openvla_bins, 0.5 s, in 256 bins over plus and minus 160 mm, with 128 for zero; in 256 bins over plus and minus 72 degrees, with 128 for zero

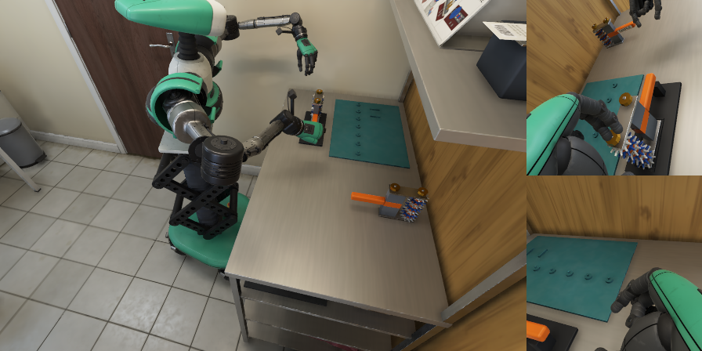R 194 -171 1068, 16 3 99, 98 15 -16, 28, tips 15 17 124, 15 76 126, 6 44 74, -10 40 66, -21 39 60. L 196 -499 1298, 6 76 64, -44 -56 71, 44, tips 15 -17 124, 24 -76 125, 6 -76 125, -10 -40 66, -22 -39 59. Base. Camera 815, -1 -70 -71

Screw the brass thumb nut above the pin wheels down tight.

113 164 68 124 127 128 73 128 128 128 128 128 128 128 128 128 128 128 128 128 128 128 92 99 135 123 111 105 117 128 128 128 128 128 128 128 128 128 128 128 128 128 128 128 128 128 128
